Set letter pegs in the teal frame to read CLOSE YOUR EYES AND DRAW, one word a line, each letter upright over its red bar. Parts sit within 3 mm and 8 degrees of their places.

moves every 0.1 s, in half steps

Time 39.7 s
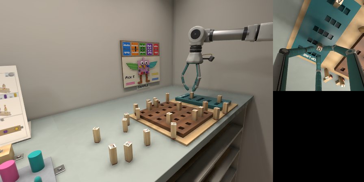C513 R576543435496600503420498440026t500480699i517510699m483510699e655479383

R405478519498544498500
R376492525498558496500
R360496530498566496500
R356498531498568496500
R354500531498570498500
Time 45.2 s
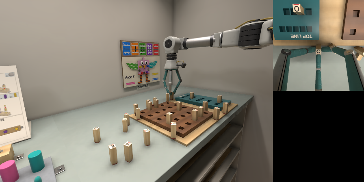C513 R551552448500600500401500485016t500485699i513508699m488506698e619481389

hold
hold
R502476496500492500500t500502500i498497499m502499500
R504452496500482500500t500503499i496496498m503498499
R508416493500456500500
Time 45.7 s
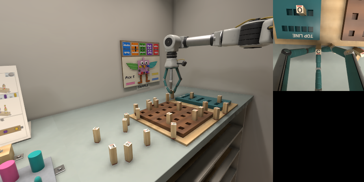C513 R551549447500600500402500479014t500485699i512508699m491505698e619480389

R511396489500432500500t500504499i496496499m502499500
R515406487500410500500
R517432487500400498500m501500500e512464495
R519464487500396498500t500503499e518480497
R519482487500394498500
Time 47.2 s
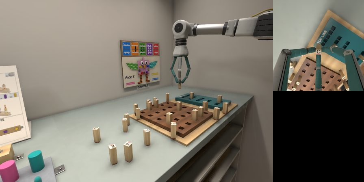C513 R562534442500600502569501428013t500486699i512508699m492505698e634473388

R519498487500392500500
R519500487500394500500
R519504487500394500500
R519510487500398500500
R515512487500414500500
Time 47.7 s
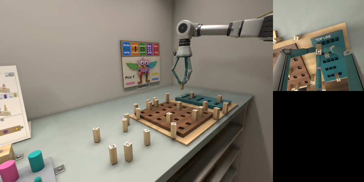C513 R566535439499600501600501493013t500486699i512508699m492505698e639475387

R511510491500436502500e518504497
R505506492500462502500
R504502496500480500500
R502498496
hold
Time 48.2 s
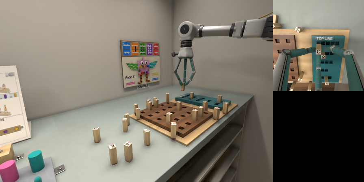C513 R567537439498600501599502516013t500486699i512508699m492505698e641475387

hold
R498502498496500494500
R496512500489498489500
R494532500i496495498
R496550498493496492500
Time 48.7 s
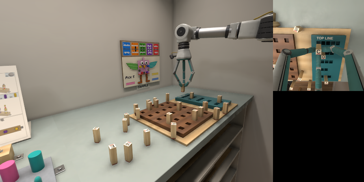C513 R567540439503600496599498517013t500486699i512508699m492505698e637475387

R500552496
R502542496
R500528496
R500522496
R500520496
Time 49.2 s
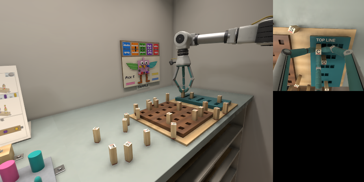C513 R567548439504600496598497518013t500486699i512508699m492505698e636479388

R500522498
R500518498
hold
R500502496
hold
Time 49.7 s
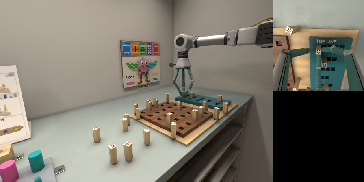C513 R567551439504600496598497518013t500485699i512508699m492505698e636480388

hold
Rt500501500i498497499
R500498496t500499500i499500500
Ri501500500m499501500
Rt500498500i502501500m498501500
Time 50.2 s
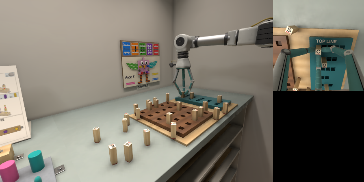C513 R567551439503600496598497518014t500484699i512508699m492505698e637480388

Rt500498500i503501500m497502500
R500498498t500498500
Ri502501500m495503501
Rt500499500m495503501
R498486496i501500500
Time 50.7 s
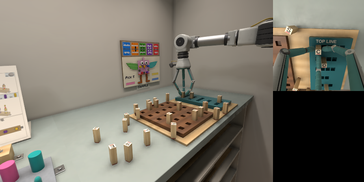C513 R567551439504600496598497518023t500482699i516510699m486509699e637480388

R498466496t500499500m497501501
R494448496500504500500i501500500
R483442493500512500500
R457452491502532500500
R421470486502556502500
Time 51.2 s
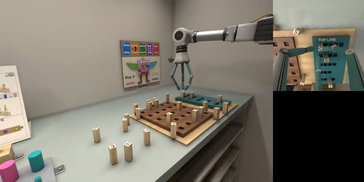C513 R565543438503600496599498512025t500481699i517510699m484509699e634477388

R388486480504580502500
R364494476504596502500
R354498475504604500500
R350498475504606500500
R350504475506608500500
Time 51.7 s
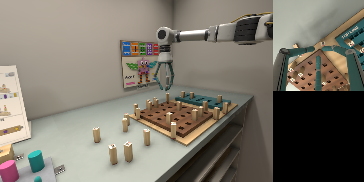C513 R536542435500600497583498445025t500481699i517510699m483509699e613477388

R352508475506606500500
R368512476506596500500
R394512480504576500500
R431510485504552500500
R463504491
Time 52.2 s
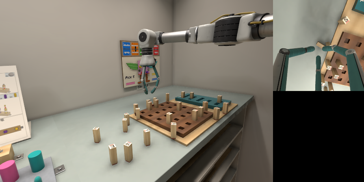C513 R514544431500600499543499410025t500481699i517510699m483509699e589477383

R488500495502512500500
R498498496
hold
hold
R502520504
R507542512
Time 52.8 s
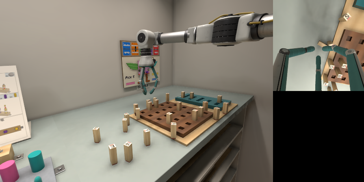C513 R512545432500600500538500408025t500481699i517510699m483509699e587477382

R507564516
R507572514
R505564510
R504552504t500502500i498499500m502499500
R502534500t500504500i496498500m504498500
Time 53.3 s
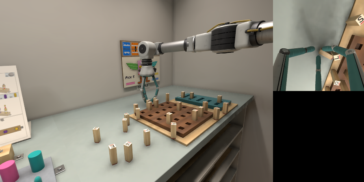C513 R514559435500600500538500408023t500482699i516509699m484509699e586484382

R502520498t500504500
R500510496t500501500i498499500
Rt500500499m502499499
R500502496t500501500i498499500m503499499
R500502496500502500500i498499499
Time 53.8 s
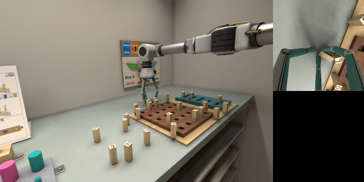C513 R514562435500600500538500408018t500485699i514508699m487507699e586486382

hold
R500498496
R500478496
R502454496
R502416496
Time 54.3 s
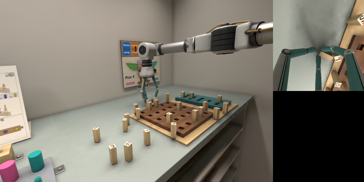C513 R514558435500600500538500407017t500486699i514507699m487507699e586485382

R502388496
R504374498500498500500
R512378503500496500500
R537408517500490500500
R567442535500484500500
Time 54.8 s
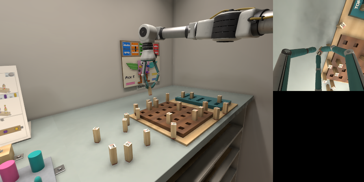C513 R516537436500600500540500409017t500486699i514507699m487507699e587474381

R596474553500476500500
R613492564500472500500
R621506567500470500500
R619514565500470500500
R600518555500474500500
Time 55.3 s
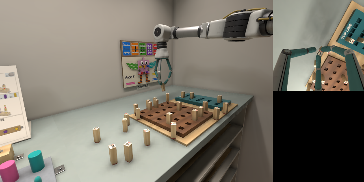C513 R539536450500600500557500418017t500486699i514507699m487507699e601473386

R575516541502480500500
R544508523
R521502508
hold
hold
hold
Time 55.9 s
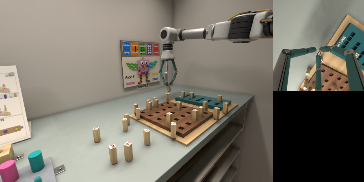C513 R547538454500600500563501422017t500486699i514507699m487507699e607474387

R514512479
R525526464
R529538464
R518542475498500500500
R507540487
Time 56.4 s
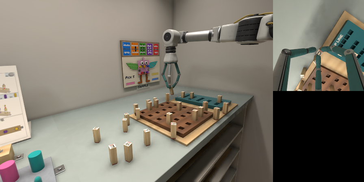C513 R550544450500600501563501422017t500486699i514507699m487507699e616477388

R500538494
R500530494
R502526494
R503518492
R505512490
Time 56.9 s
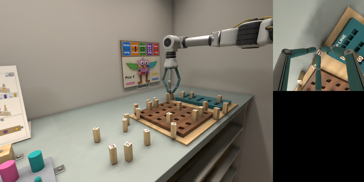C513 R550551449500600500563500422017t500486699i514507699m487507699e617481389

R509508487
R509506487
R505504490
hold
hold
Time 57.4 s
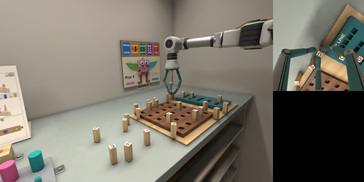C513 R552552448500600500563500422017t500486699i514507699m487507699e620481389

hold
R504476496500504500500t500502499i496498499m504498499
R508452493502510500500i495498499m505498499
R521416488502532500500t500502499e526458496
R537394483504556502500
